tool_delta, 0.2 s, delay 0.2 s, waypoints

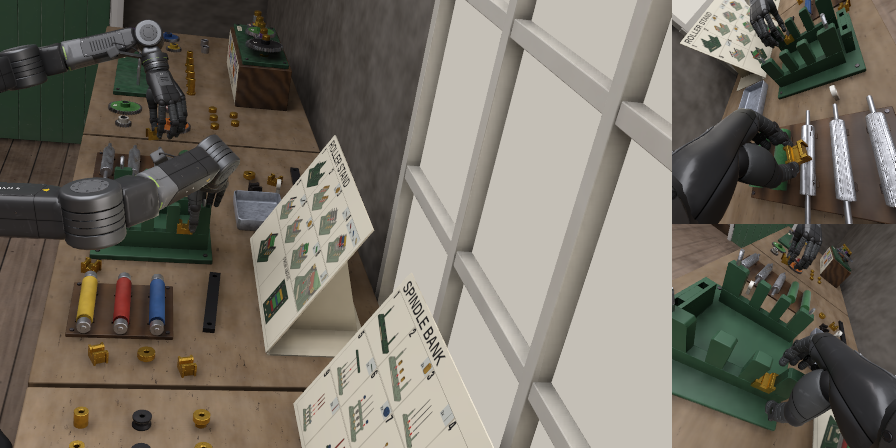R -165 831 1605, -8 99 7, -9 -8 99, 57, tips 15 14 125, 21 80 126, 4 92 125, -12 92 122, -28 93 108. L -309 808 1999, 1 100 0, -60 1 80, 27, tips 18 -33 126, 23 -67 127, 4 -84 125, -12 -85 122, -27 -87 109. Base. Camera 918, 7 45 89, 99 -15 0

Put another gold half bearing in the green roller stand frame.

R506496430501498510497t500500500i500500500m500493500r500494500l500496501 L500500500500500500485t503481494i498518495m500500500r500500500l500501500
